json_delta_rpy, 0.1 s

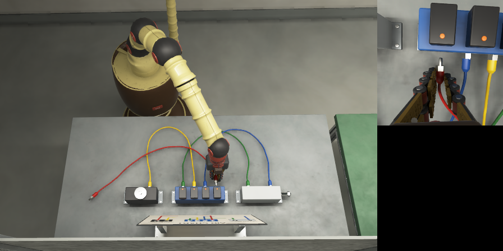R 741 138 55, 12 -4 -99, -23 -97 1, 15. Base. Camera 1115 -87 1546, -40 12 -91, 33 94 -2

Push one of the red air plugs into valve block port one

{"arm": {"position": {"x": 1.8, "y": -1.1, "z": 0.1}, "grip": 0.00}}
